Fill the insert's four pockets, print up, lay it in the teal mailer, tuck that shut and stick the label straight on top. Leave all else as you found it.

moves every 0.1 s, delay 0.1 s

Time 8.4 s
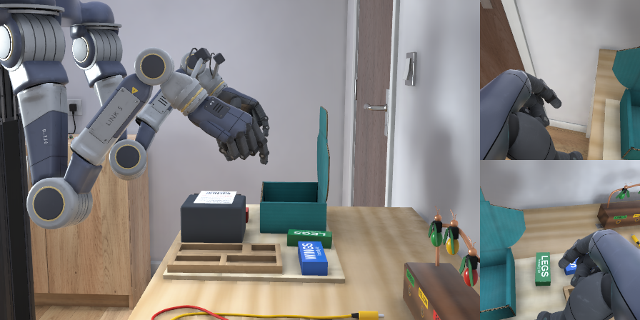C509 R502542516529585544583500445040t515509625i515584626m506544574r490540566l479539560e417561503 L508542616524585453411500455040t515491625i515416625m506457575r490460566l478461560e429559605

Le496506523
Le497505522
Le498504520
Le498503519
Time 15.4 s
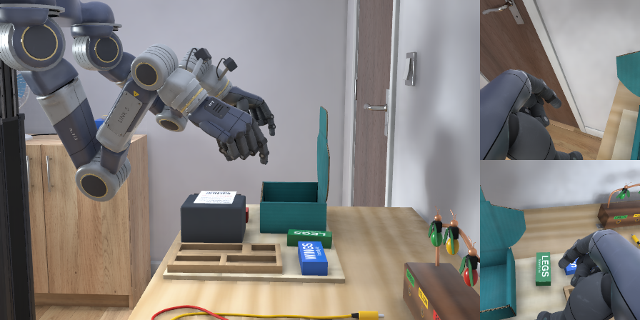C509 R502542516529585544584500445040t515509625i515584626m506544574r490540566l479539560e427555544 L512542607532593481422514439040t515491625i515416625m506456575r490460566l478461560e452533667

Re513477532
Re513473533
Re513470532
Re513467530
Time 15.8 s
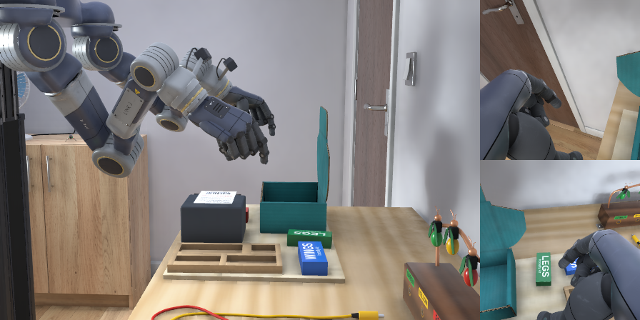C509 R502542516529585544584500445040t515509625i515584626m506544574r490540566l479539560e433545559 L513542608532593481422514439040t515491625i515416625m506456575r490460566l478461560e452533667

Re512468525
hold
hold
R498500499
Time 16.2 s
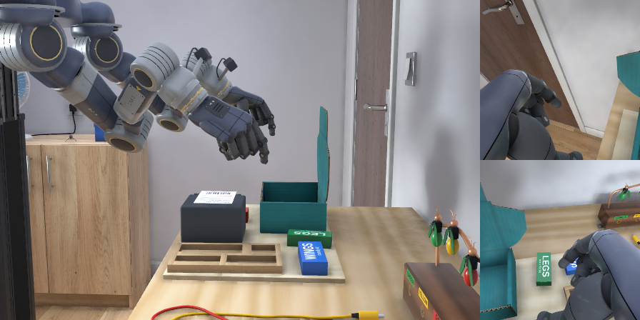C509 R502542516529585544584500445040t515509625i515584626m506544574r490540566l479539560e437534569 L513542608532593481422514439040t515491625i515416625m506456575r490460566l478461560e452533667

hold
hold
hold
R501497499500499499500
R503493498500499498500
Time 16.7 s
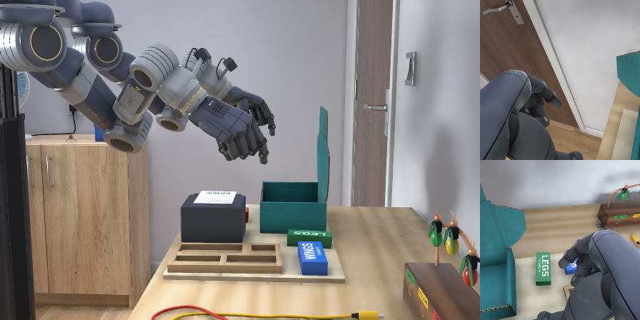C509 R502542516529585544584500445040t515509625i515584626m506544574r490540566l479539560e437534569 L512542608532593481422514439040t515491625i515416625m506456575r490460566l478461560e452533667

R506488497500499496500
R508483496499499494500
R510478495499498493500e512497493
R512472494498497491500e515498489
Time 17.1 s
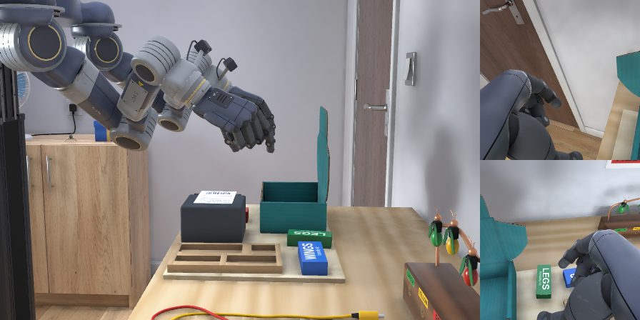C509 R506536515534583544584493447040t515509625i515584626m506544574r490540566l479539560e440533568 L512542608532593481422514439040t515491625i515416625m506456575r490460566l478461560e452533667

R512467492497497489500e516497488
R512463491496497488500e518497486
R512458491495496487500e520496482
R511454490493496486500e521496479
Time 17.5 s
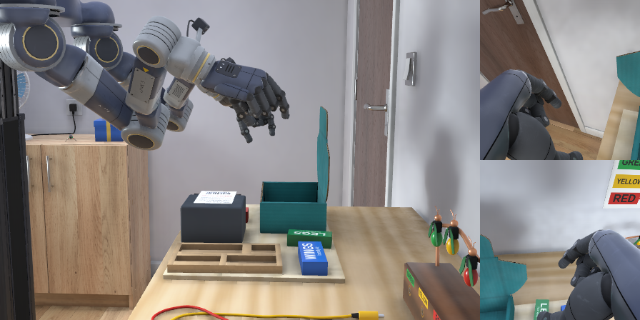C509 R512520512545579541585477452040t515509625i515584626m506544574r490540566l479539560e447531562 L512542608532593481422514439040t515491625i515416625m506456575r490460566l478461560e452533667

R509451489491496486500e521495476
R506449488489495486500e522494472
R503448488487494486500e522494468
R500449490486494486500e521494464
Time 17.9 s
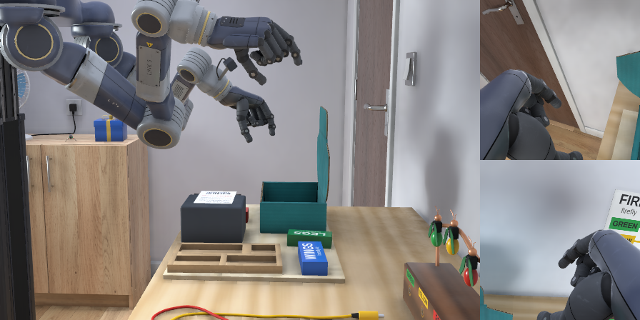C509 R517498507559574533580453464040t515509625i515584626m506544574r490540566l479539560e457529551 L513542608532593481422514439040t515491625i515416625m506456575r490460566l478461560e452533667

R497451492483494487500e518495461
R494453493480495489500e516493457
R492458495479495491500e513492454
R491464496477495493500e510492451
